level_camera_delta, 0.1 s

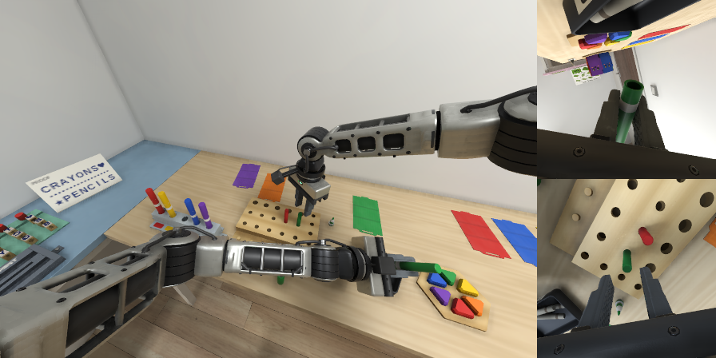R 102 403 349, 0 100 0, -48 0 87, 32. L 314 409 181, 98 20 5, 5 -45 89, 17. Base. Head 5 40. Camera 515, 0 64 76, 100 0 0

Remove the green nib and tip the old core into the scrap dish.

R494502500500500500500 L500500500501500500483 B500500500
